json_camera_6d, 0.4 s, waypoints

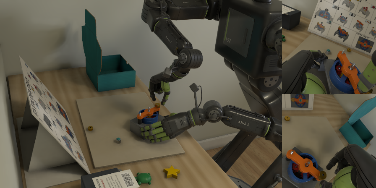R 66 22 1239, -5 88 47, -76 -34 55, 14, tips 15 26 124, 15 68 125, 7 43 74, -10 40 66, -22 39 59. L 50 114 1226, -65 17 74, 68 -32 66, 96, tips 16 15 121, 22 -111 120, 5 -111 124, -12 -103 122, -28 -104 103. Base. Camera 1529, 5 -88 -48
{"right": {"position": [0.066, 0.022, 1.239], "rotation": [-0.647, 0.334, -0.686, -0.761, -0.341, 0.552], "gripper": 0.014, "thumb": [0.015, 0.026, 0.124], "index": [0.015, 0.068, 0.125], "middle": [0.007, 0.043, 0.074], "ring": [-0.010, 0.040, 0.066], "little": [-0.022, 0.039, 0.059]}, "left": {"position": [0.050, 0.114, 1.226], "rotation": [-0.350, -0.933, -0.088, 0.679, -0.317, 0.662], "gripper": 0.096, "thumb": [0.016, 0.015, 0.121], "index": [0.022, -0.111, 0.120], "middle": [0.005, -0.111, 0.124], "ring": [-0.012, -0.103, 0.122], "little": [-0.028, -0.104, 0.103]}, "base": [0.000, 0.000, 0.000]}

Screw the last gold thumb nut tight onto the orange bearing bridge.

{"right": {"position": [0.036, 0.004, 1.222], "rotation": [-0.475, 0.399, -0.784, -0.879, -0.263, 0.398], "gripper": 0.019, "thumb": [0.015, 0.022, 0.124], "index": [0.015, 0.071, 0.125], "middle": [0.007, 0.043, 0.074], "ring": [-0.010, 0.040, 0.066], "little": [-0.021, 0.039, 0.060]}, "left": {"position": [0.050, 0.114, 1.226], "rotation": [-0.354, -0.931, -0.092, 0.677, -0.323, 0.661], "gripper": 0.096, "thumb": [0.014, 0.004, 0.123], "index": [0.019, -0.097, 0.125], "middle": [0.005, -0.099, 0.126], "ring": [-0.010, -0.102, 0.123], "little": [-0.028, -0.104, 0.103]}, "base": [0.000, 0.000, 0.000]}
